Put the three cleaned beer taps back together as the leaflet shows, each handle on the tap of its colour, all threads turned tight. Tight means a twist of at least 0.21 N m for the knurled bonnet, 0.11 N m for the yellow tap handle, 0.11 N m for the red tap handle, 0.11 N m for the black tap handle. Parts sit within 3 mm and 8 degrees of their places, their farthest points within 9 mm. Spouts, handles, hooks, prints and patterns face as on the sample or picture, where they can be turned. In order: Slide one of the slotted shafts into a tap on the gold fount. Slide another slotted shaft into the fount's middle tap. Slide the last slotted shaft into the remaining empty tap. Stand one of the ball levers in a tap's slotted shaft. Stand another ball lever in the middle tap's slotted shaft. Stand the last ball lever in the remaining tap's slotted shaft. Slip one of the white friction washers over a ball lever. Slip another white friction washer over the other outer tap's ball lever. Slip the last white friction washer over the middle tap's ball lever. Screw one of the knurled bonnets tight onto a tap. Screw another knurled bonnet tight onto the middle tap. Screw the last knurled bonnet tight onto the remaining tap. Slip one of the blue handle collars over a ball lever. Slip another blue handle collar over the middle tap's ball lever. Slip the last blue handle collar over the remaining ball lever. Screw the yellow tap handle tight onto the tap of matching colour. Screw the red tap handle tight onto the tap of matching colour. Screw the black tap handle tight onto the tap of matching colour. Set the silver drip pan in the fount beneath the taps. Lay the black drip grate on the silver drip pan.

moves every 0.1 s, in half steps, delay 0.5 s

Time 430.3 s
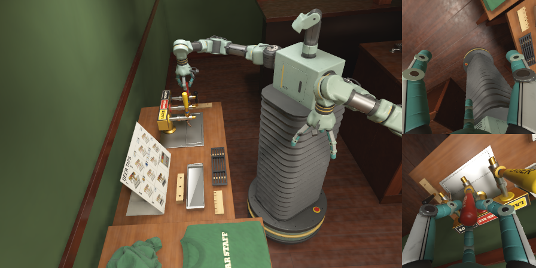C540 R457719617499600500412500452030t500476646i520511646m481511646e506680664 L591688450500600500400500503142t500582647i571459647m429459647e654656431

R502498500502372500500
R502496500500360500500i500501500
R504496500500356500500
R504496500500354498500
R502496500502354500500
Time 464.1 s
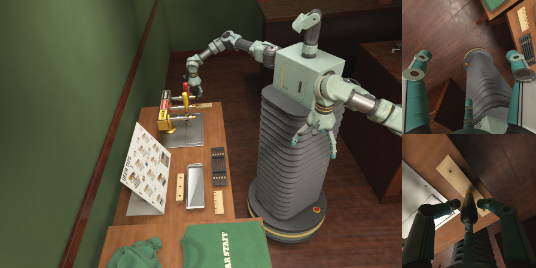C540 R465774679500600500593500536035t500474646i522512647m478512647e528682686 L591688450500600500400500503142t500582647i571459647m429459647e653656431

Rt500505497i490494495m509495495
Rt500510495i484491492m514492492
Rt500509496i487493494m511494494
Ri488494494
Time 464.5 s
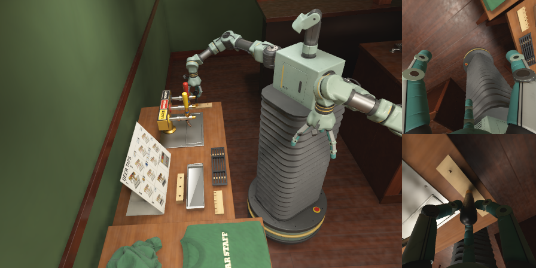C540 R465774679500600500593500536027t500478647i518511647m482511647e528682686 L591688450500600500400500503142t500582647i571459647m429459647e653656431

hold
hold
R502476498
R502458498
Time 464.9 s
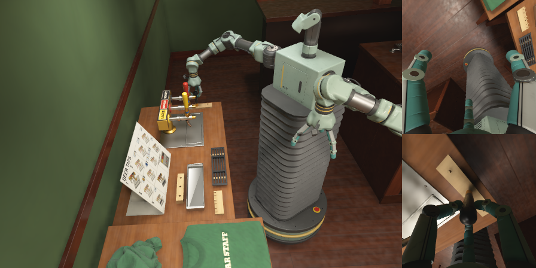C540 R465774679500600500593500536024t500479646i517510647m483509646e528682686 L591688450500600500400500503142t500582647i571459647m429459647e653656431

R502440500
R504428500
R504408500t500509495i487493493m513494494
R504388496500502500500t500511495i486492492m514493493
R500372482t500512494i484491491m516492492
R495364464
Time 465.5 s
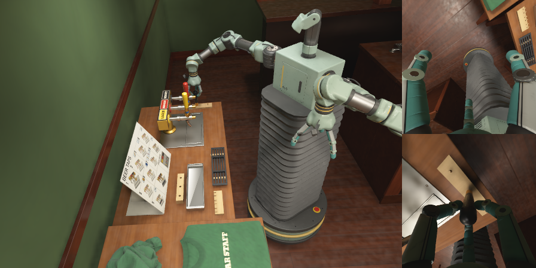C540 R465772679500600500593500536024t500479646i517510646m483509646e529682686 L591688450500600500400500503142t500582647i571459647m429459647e653656431

R489364446
R484368432t500511495
R480372421
R478376413
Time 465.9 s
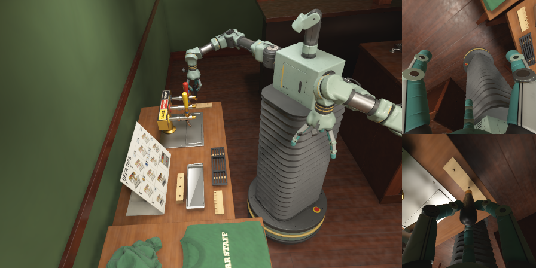C540 R465759679500600500593500536024t500479646i517510646m483509646e533680689 L591688450500600500400500503142t500582647i571459647m429459647e653656431

R477382407
R477388407e435472450 Le498498500
R480400411500502500500
R480412419
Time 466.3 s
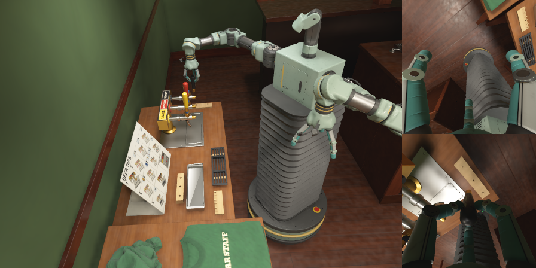C540 R464737672500600500594500535024t500479645i517510646m483509646e533678689 L591688450500600500400500503142t500582647i571459647m429459647e653656431

R484436432
R489460450
R495480470
R500490486
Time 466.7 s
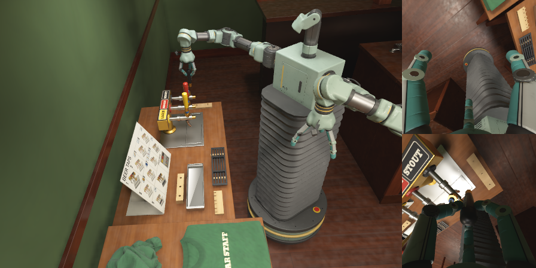C540 R459717656500600500594500535024t500479646i517510646m483509646e522675681 L591688450500600500400500503142t500582647i571459647m429459647e653656431

hold
R502496500500500500500
hold
hold
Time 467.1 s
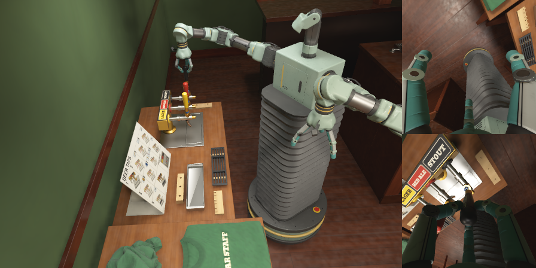C540 R456707646500600500594500535024t500479646i517510646m483509646e517671676 L591688449500600500400500503142t500582647i571459647m429459647e653656431

hold
R504514498500498500500
R506530498500494498500
R506540500i485490492m516493492
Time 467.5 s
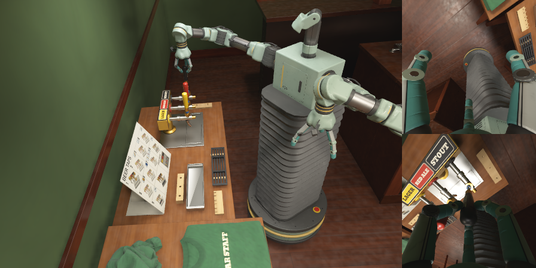C540 R456707644500600500594500535024t500479646i517510646m483509646e515671675 L591688450500600500400500503142t500582647i571459647m429459647e654656431

R506538500
R504532500500498500500
R504528500
R504526500
R504524500
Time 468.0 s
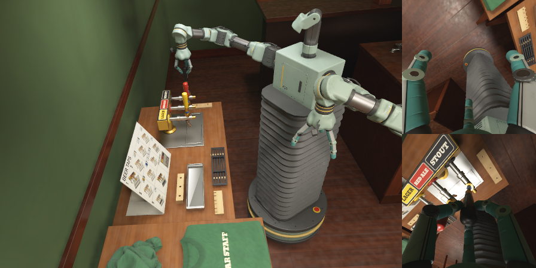C540 R456709644500600500593500536024t500479646i517510646m483509646e516671675 L591688450500600500400500503142t500582647i571459647m429459647e654656431

hold
R504506500500500502500
hold
hold
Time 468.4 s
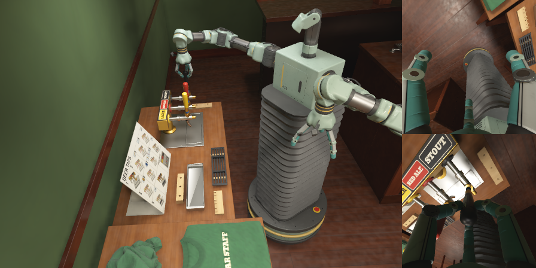C540 R456715644501600500593499537024t500479646i517509646m483510646e516673676 L591688450500600500400500503142t500582647i571459647m429459647e654656431

hold
hold
R502500500500530500500i484491491
R502500500500564500500
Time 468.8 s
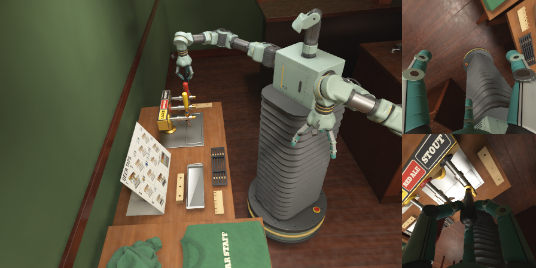C540 R456718644501600500593499537024t500479646i517509646m483510646e517674677 L591688450500600500400500503142t500582647i571459647m429459647e654656431

R502500500500600500500
R502500500500622500500
R502500500500636502500
R502500500500642502500
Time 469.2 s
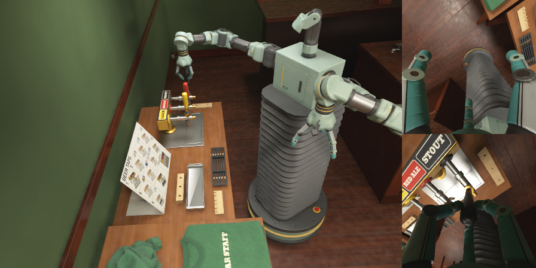C540 R457718644500600500593500537024t500479645i517509646m483510646e517675677 L591688450500600500400500503142t500582647i571459647m429459647e654656431

R502500500500644502500
R502500500500644500500
R502500500500644500500
R502500498500644500500
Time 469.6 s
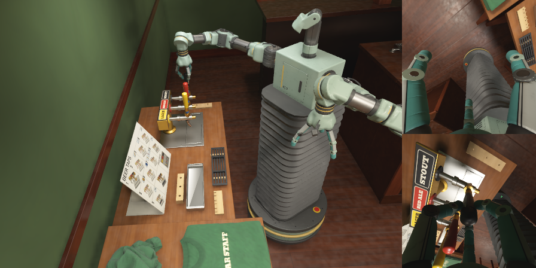C540 R457719644500600500599500485024t500479645i518509646m484510646e517675677 L591688450500600500400500503142t500582647i571459647m429459647e653656431

R502500500500642502500i483492491
R502500500500642502500
R502500500500642502500e496502494
R502500500500644500500
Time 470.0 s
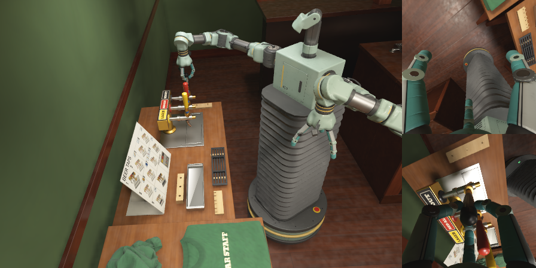C540 R456719644500600500550500413024t500479645i518509646m484510646e517676677 L591688450500600500400500503142t500582647i571459647m429459647e653656431

R502500500500642500500
R502500500500638500500
R502500500500620500500m514491492
R502500500500600502500
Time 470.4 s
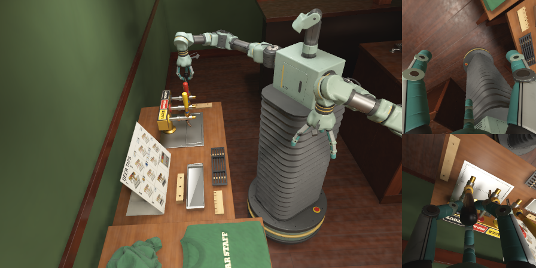C540 R456719644499600501483500401024t500479645i517509646m484510646e517677677 L591688450500600500400500503142t500582647i571459647m429459647e653656431

R502500500500566502500
hold
hold
hold
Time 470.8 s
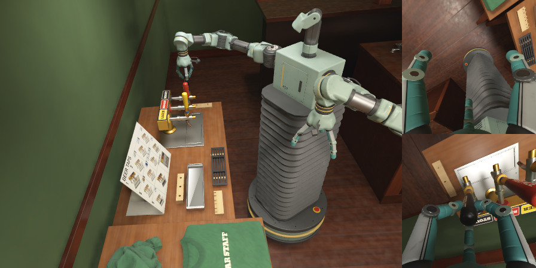C540 R456719644500600501419500442024t500479645i517509646m484510646e516677676 L591688450500600500400500503142t500582647i571459647m429459647e654655431

hold
hold
R502496500
hold
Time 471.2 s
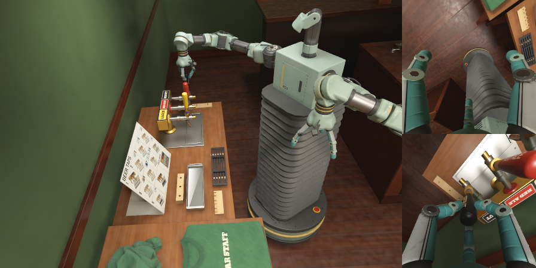C540 R456719644499600501403500474024t500479645i517509646m483509646e516678676 L591688450500600500400500503142t500582647i571459647m429459647e654655431

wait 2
R504498500t500507497i490495495m509495496
Rt500501500i498499500m502499500
Rt500499500i501501500m499501500
Rt500498500i502501500m498501500
Rt500498499m498501499
Rt500498500i501501500
hold
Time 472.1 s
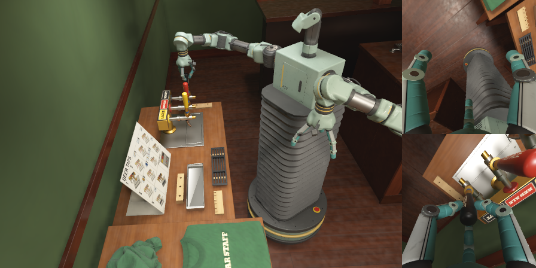C540 R456719644500600501403500475024t500479646i517510646m483510646e516678676 L591688450500600500400500503142t500582647i571459647m429459647e654655431

Rt500501500i502501500m498501500
R502496500500488500500t500500501i503501500m498501501
R502498500500460500500t500499501i502501500m498502501
R502498500500424498500
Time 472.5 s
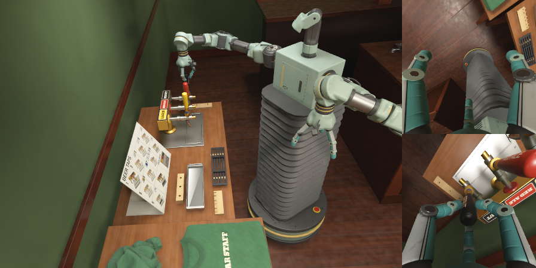C540 R456719644500600501403500475029t500476645i519511646m481511646e516678676 L591688450500600500400500503142t500582647i571459647m429459647e654655431

R502498500500392498500i501501500
R502498500500372498500t500499500
R502498500502362498500m499500500
R504496500502356500500
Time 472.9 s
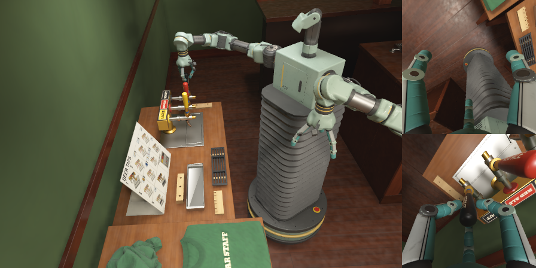C540 R456719644500600501405500468033t500476646i522512646m479512646e516678676 L591688450500600500400500503142t500582647i571459647m429459647e654655431

R504496500500354500500
R504496500500354498500
R504496500500356498500
R502498500502356498500
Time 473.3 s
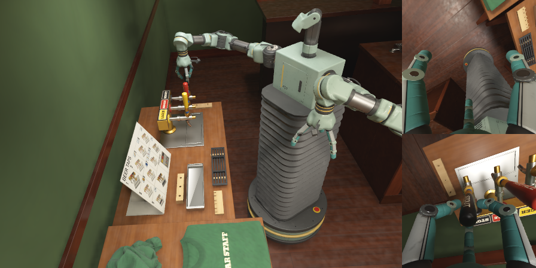C540 R456719644500600501436501423035t500475647i522513646m478513646e516678676 L591688450500600500400500503142t500582647i571459647m429459647e654655431

R502498500502356500500
R502498500502354500500
R504496500500354498500
R504496500500354498500
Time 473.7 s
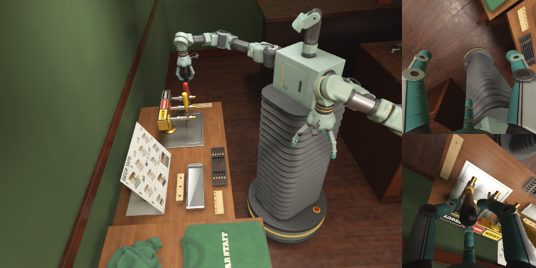C540 R456719644500600501511501401036t500474647i523513646m478513646e516677676 L591688450500600500400500503142t500582647i571459647m429459647e654655431

R504496500500356498500
R504496500500356498500
R504496500500354500500
R502496500500354500500
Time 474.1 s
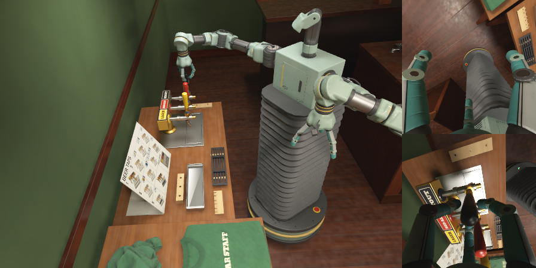C540 R456719644499600502580502439036t500474647i523513646m478513646e517676677 L591688450500600500400500503142t500582647i571459647m429459647e654655431

R502496500502354500500
R502496500502356498500
R504496500502356498500
R504498500500356498500
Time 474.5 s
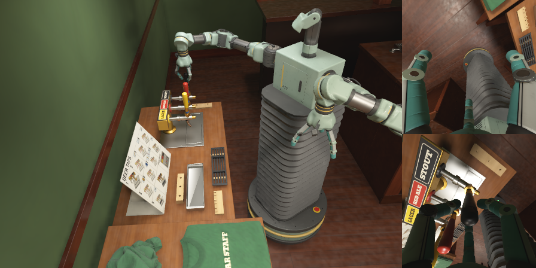C540 R456719644499600501599500516036t500474647i523513646m478513646e517676677 L591688450500600500400500503142t500582647i571459647m429459647e654655431

R504496500500354498500
R504498502500354498500
R502496502500356500500
R502496500500364500500
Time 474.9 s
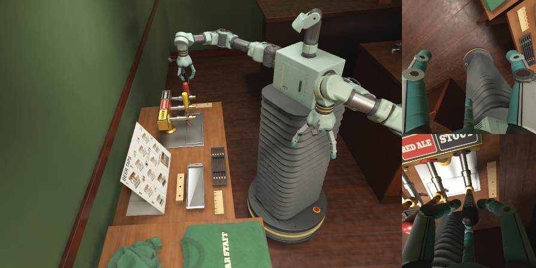C540 R456719644499600501557500582036t500474647i523513646m478513646e517675677 L591688450500600500400500503142t500582647i571459647m429459647e654655431

R502496500500382500500
R502496500500408500500e498490496
R502498500500442500500
hold
